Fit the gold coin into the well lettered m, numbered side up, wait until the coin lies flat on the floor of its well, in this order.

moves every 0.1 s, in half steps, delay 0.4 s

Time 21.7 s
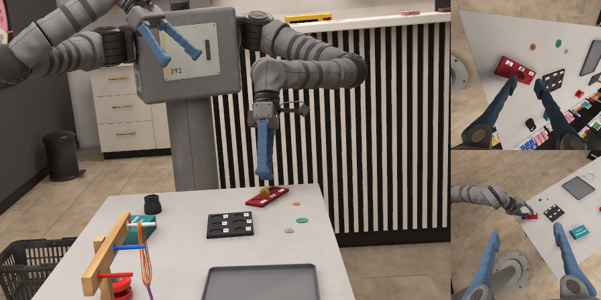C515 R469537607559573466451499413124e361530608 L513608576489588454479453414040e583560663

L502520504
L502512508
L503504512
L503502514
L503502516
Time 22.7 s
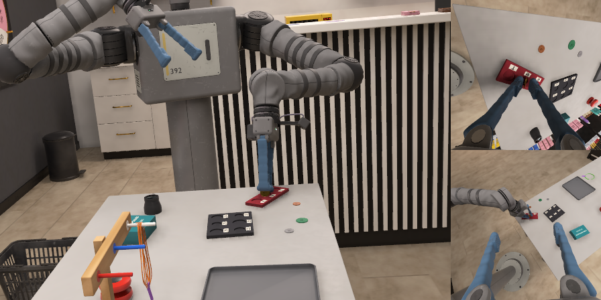C515 R469536607559573466451499413124e361530608 L513616577490591459478458412014e580562661

hold
hold
L500486502496500500500
L501468508490500503540
L505446520482500505540
L508434532474500508540
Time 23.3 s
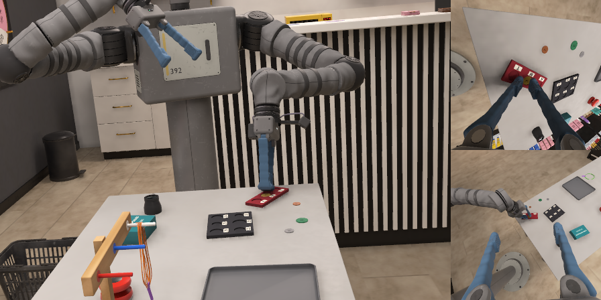C515 R469537607559573466451499413124e361530608 L514616579490591459478458412014e581562662

L511430543470500508540
L511432547468500508534
L509444542472500506500
L508458532478500505500
L503476520
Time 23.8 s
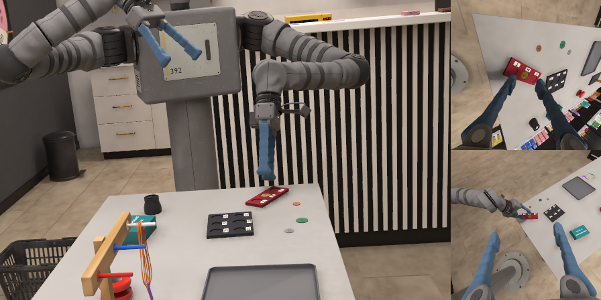C515 R469536607559573466451499413124e361530608 L514606582487585449480447418054e586561667

hold
hold
hold
hold
hold
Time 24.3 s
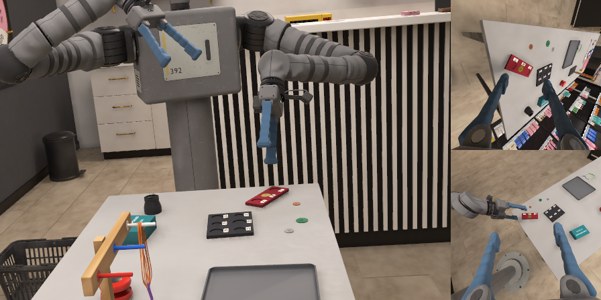C515 R469536607559573466451499413124e361530608 L516596590484574435482433428080e595561678

hold
hold
hold
hold
hold
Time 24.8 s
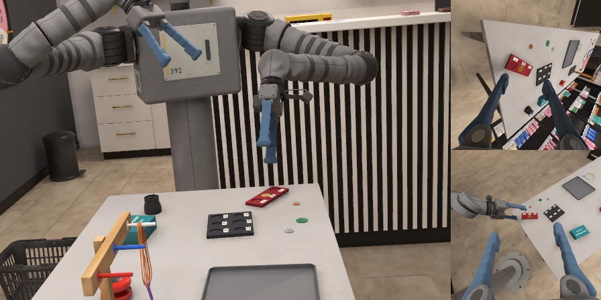C515 R469537607559573466451499413124e361530608 L516596590484574435482433428080e595560679

hold
hold
hold
hold
hold
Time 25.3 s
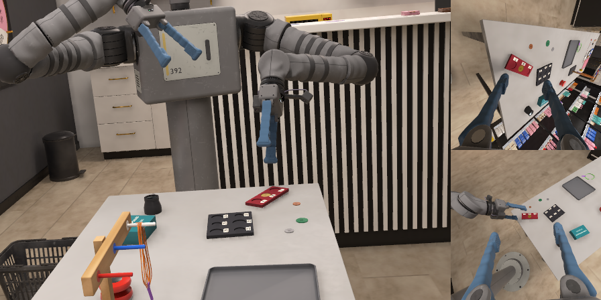C515 R469536607559573466451499413124e361530608 L516596590484575435482433428080e595560679

hold
hold
hold
hold
hold
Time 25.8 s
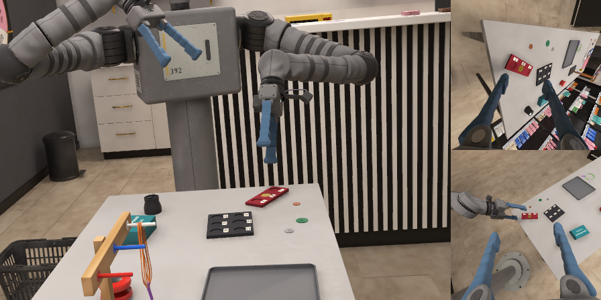C515 R469536607559573466451499413124e361530608 L516596590484575435482433428080e595560679

hold
hold
hold
hold
hold
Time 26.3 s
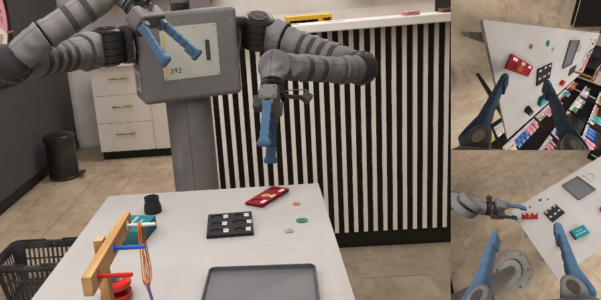C515 R469536607559573466451499413124e361530608 L516596590484575435482433428080e595560679

done
